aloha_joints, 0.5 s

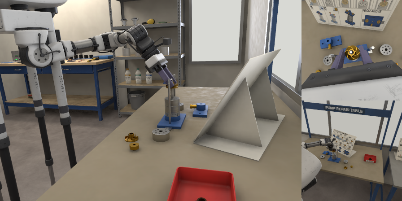R joints -84 96 85 115 -69 -71 124, 755 241 158, 54 20 -82, 35 -94 0, 45. Torso joints 650. Base. Camera 1200 -474 322, -59 76 -26, 80 60 -5
[-1.474, 1.676, 1.478, 2.012, -1.204, -1.241, 2.158, 0.41, 0.650, 0.000, 0.000, 0.000]

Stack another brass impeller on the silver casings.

[-1.476, 1.638, 1.558, 2.027, -1.123, -1.193, 2.124, 0.51, 0.646, 0.000, 0.000, 0.000]
